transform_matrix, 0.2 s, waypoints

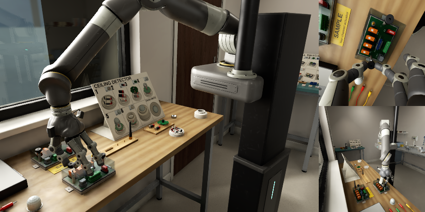R 272 614 103, -4 -3 -100, -87 -49 5, 17, tips 0 -22 175, 30 95 176, 0 17 178, -30 95 176. Base. Camera -462 858 550, 71 -62 -32, -66 -75 1
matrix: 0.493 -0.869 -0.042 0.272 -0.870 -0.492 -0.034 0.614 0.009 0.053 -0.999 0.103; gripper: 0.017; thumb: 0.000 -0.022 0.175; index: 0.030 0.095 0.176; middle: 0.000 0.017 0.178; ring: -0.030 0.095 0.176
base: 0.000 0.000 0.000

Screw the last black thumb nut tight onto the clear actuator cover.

matrix: 0.491 -0.870 -0.040 0.272 -0.871 -0.490 -0.024 0.614 0.002 0.046 -0.999 0.101; gripper: 0.002; thumb: 0.000 -0.006 0.169; middle: 0.000 -0.008 0.166
base: 0.000 0.000 -0.001
